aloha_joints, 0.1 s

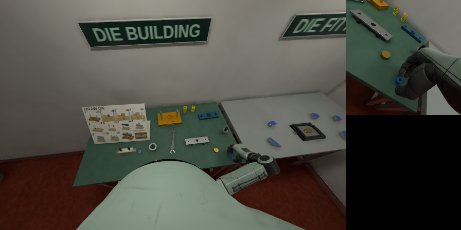R joints 75 16 91 36 -96 -70, 328 -446 40, 0 0 -100, 100 4 0, 37, tips 19 28 149, 30 84 150, 8 84 150, -13 49 80. Torso joints 723. Base. Head -6 52. Camera 105 -8 846, 61 -6 -79, -10 -99 0
[1.308, 0.282, 1.583, 0.627, -1.675, -1.218, 0.32, 0.019, 0.028, 0.149, 0.030, 0.084, 0.150, 0.008, 0.084, 0.150, -0.013, 0.049, 0.080, 0.723, 0.000, 0.000, 0.000, -0.101, 0.909]

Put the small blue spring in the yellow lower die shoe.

[1.307, 0.273, 1.553, 0.625, -1.640, -1.242, 0.32, 0.019, 0.028, 0.149, 0.030, 0.084, 0.150, 0.008, 0.084, 0.150, -0.013, 0.049, 0.080, 0.723, 0.000, 0.000, 0.000, -0.101, 0.909]
